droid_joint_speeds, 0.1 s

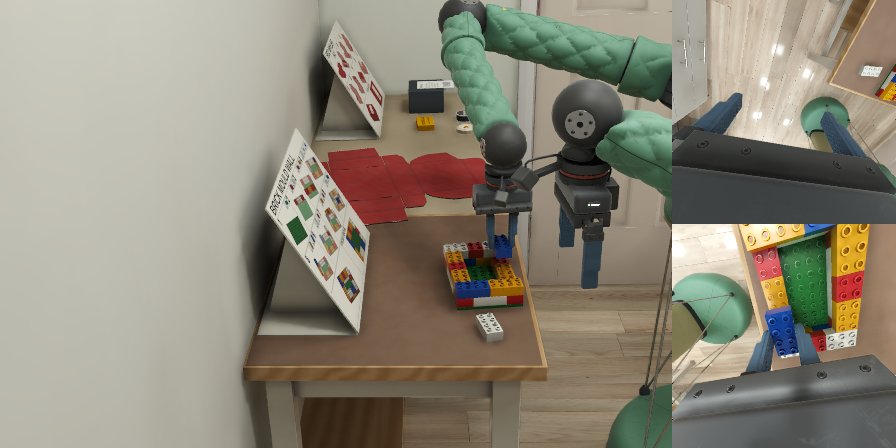R joints 107 20 -106 119 -80 74 5, 569 98 77, 0 0 -100, 100 2 0, 30. L joints 120 86 -92 111 -78 115 -153, 561 613 311, 0 0 -100, 0 -100 0, 110. Torso joints 486. Camera 869 1674 894, 2 -90 -43, -100 1 -6

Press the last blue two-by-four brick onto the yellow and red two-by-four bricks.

[-0.01, -0.01, -0.01, 0.01, -0.01, -0.01, 0.02, 1.00, 0.00, 0.00, 0.00, 0.00, 0.00, 0.00, 0.00, 0.00, 0.000]
